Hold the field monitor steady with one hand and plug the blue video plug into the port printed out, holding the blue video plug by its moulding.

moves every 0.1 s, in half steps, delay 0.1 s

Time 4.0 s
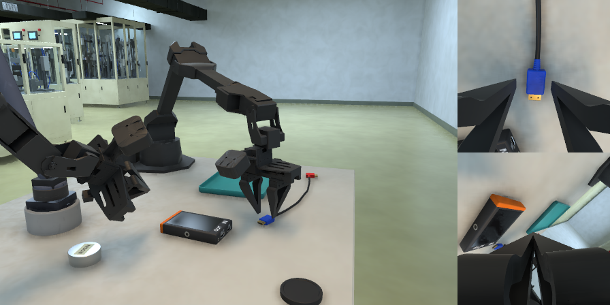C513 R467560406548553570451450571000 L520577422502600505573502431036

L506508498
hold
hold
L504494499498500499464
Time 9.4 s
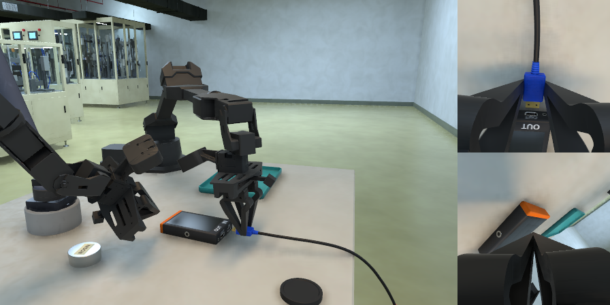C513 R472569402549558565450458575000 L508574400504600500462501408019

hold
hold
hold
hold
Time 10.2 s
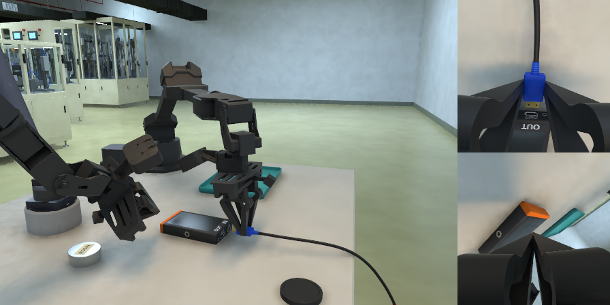C513 R472569402549558565450458575000 L508574400503600500462501408019

R521508529500502500500 L490496495
R527510536500502500500 L488494493498504501500
R530510537 L487480491496504499500
R528512531 L486466489491502498500
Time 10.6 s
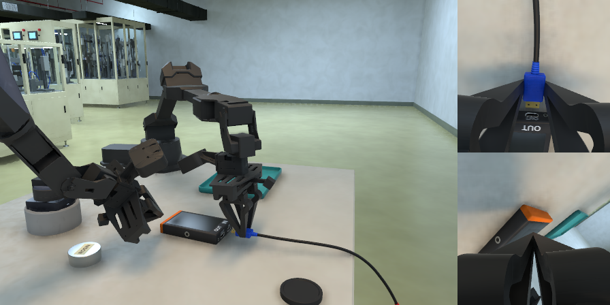C513 R473572405549560564451458576000 L508575400503600500461501408019

R518516520502502499500 L487462491
R510524507499502502500 L487458491
R501534496493500504500 L489450491489502497500
R488554481486500508500 L488452489
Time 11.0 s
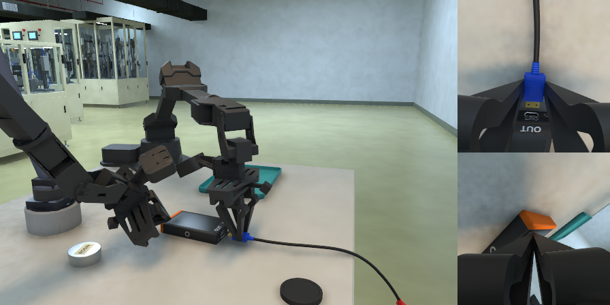C513 R476575408549560563452458577000 L506577401502600501460502408019

R481566472482498511500
R478574467481498514500 L492452488
R477576465479498514500
L497450488
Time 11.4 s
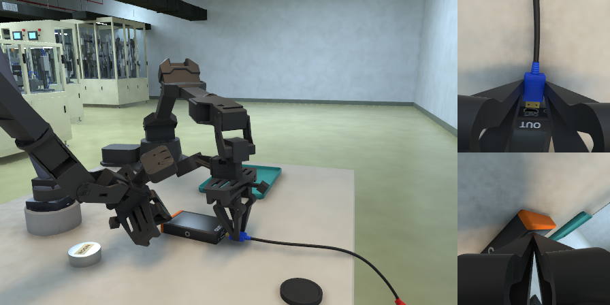C513 R476575408549560563452458577000 L505577401502600500460501408019

hold
hold
hold
hold
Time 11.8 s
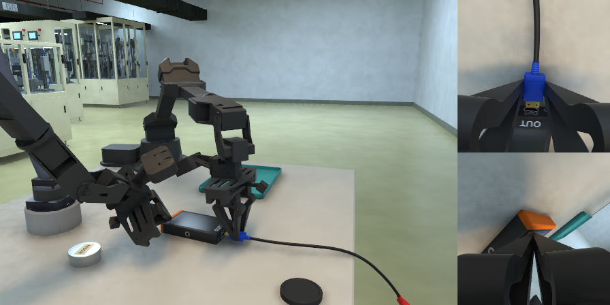C513 R476575408549560563452458577000 L505577401502600500460501408019

hold
hold
L502472491494500500500
L507490494498502501500
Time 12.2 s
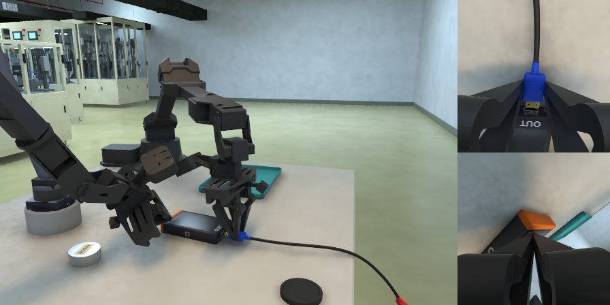C513 R476575408549560563452458577000 L505577401502600500460501408019

L507496496
L508498498498502501500
L502478493496502499500
L496458487491502498500
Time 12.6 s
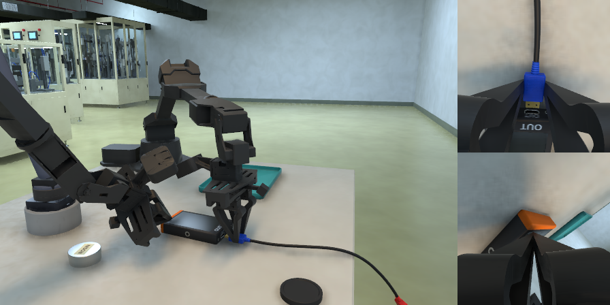C513 R476575408549560563452458577000 L505578401501600501459502409019

L494454487491502496500
hold
hold
L496452487491500496500
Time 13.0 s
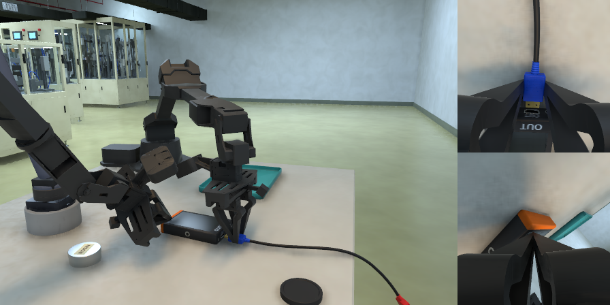C513 R476575408549560563452458577000 L504579402501600501459501409019

hold
hold
hold
hold
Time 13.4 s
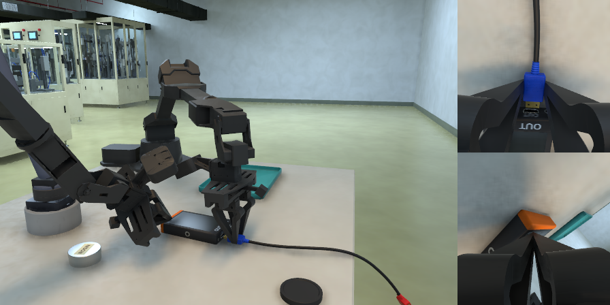C513 R476575408549560563452458577000 L504579401501600501459501409019

hold
hold
hold
L499452488
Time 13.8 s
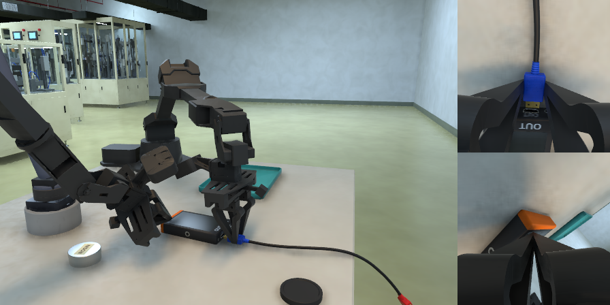C513 R476575408549560563452458577000 L504579401501600501459501409019

hold
hold
L499452490
L500452492490502495500
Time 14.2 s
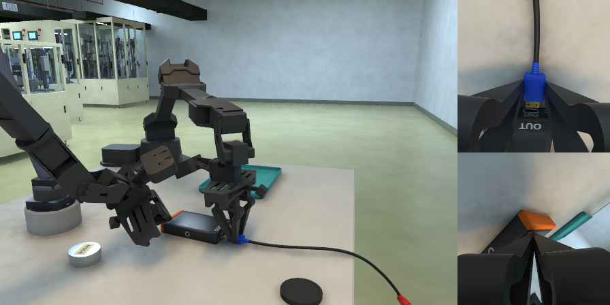C513 R476575408549560563452458577000 L504579401501600501459501409019

L498452492
L498450492
L495452491
L493452490
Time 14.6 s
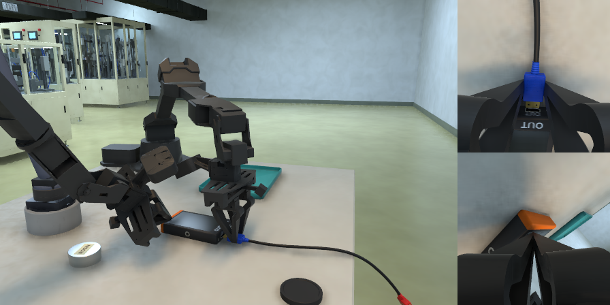C513 R476575409549560563452458577000 L504579402501600501459501409019

L490454488
L486454487
L483454486491502496500
L477452484491504496500
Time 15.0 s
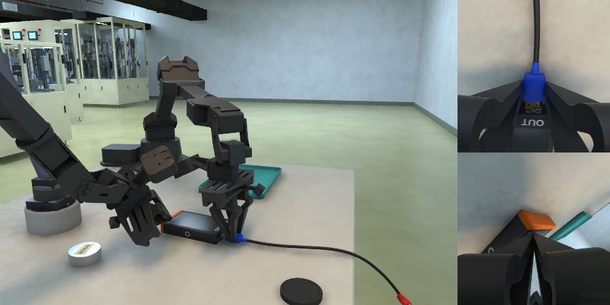C513 R476575409549560563452458577000 L503579403501600501459502409019

hold
hold
hold
hold
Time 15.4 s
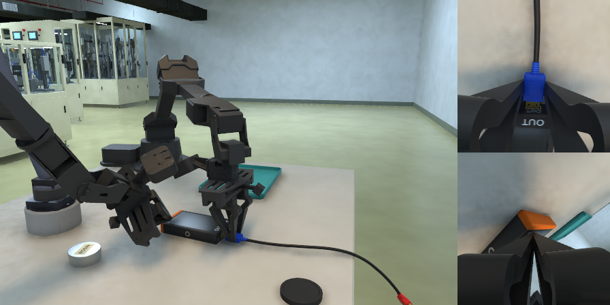C513 R476575409549560563452458577000 L503579403502600501459501409019

hold
L479472485494504500500
L484486488496502501500
L489490491498502501500
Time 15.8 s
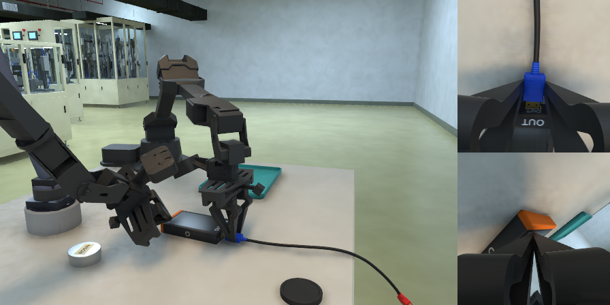C513 R476575409549560563452458577000 L503579403502600501459502409019

L493486490498500501500
L488472489494502500500
L483458484491502498500
L478454483
L474454483491504498500
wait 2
L477472486494504500500
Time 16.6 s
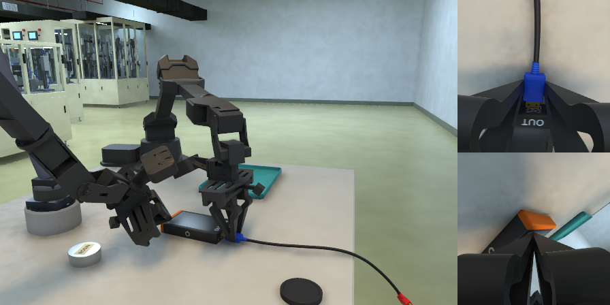C513 R476575409549560563452458577000 L503579403502600501459501409019

L482486489498502501500
L487488491
L493486492
L488470487494502500500
L482456482491502498500
L478452481491504498500
L473452481
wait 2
L476470482494504500500
L479484485498504501500
L486488487
L490484486
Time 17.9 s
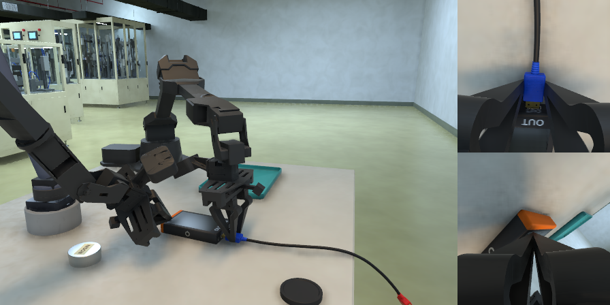C513 R476575409549560563452458577000 L503579403502600501460502409019

L485470486493504498500
L478454483491504498500
L476452482489504497500
L472454481489504499500
